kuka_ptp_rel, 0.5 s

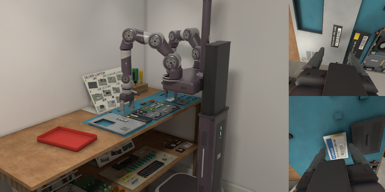R joints 15 40 47 91 1 3 74, 355 -270 33, -1 0 -100, -100 1 1, 79. L joints 26 38 29 114 0 -2 -27, 324 314 89, 1 1 -100, -1 -100 -1, 80. Torso joints 809. Base. Camera -928 1764 785, 58 -76 -30, -80 -61 0

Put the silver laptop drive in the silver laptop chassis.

R: PTP_REL {A1 0.09, A2 1.67, A3 0.18, A4 -1.31, A5 -0.30, A6 -0.54, A7 0.21}
L: PTP_REL {A1 -0.01, A2 0.00, A3 0.00, A4 0.00, A5 0.09, A6 -0.01, A7 -0.08}
